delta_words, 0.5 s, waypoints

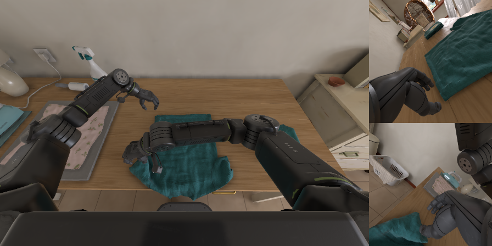R -176 490 171, -10 100 0, -100 -10 0, 35, tips 13 16 104, 17 63 105, 3 63 105, -10 63 102, -23 65 92. L -176 516 462, 0 100 0, -99 0 -12, 35, tips 12 -16 104, 18 -63 105, 4 -63 105, -11 -64 102, -23 -65 92. Base. Head 0 54. Camera 1403, 0 81 58, 100 0 0

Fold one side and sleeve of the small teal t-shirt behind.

R left 59 down 60 away 2 tipright 5 open 1t500500500i500500500m500500500r500500500l500500500 L right 2 down 48 near 5 tipaway 0 open 1t500500500m500500500r500500500l500500500 B500500500
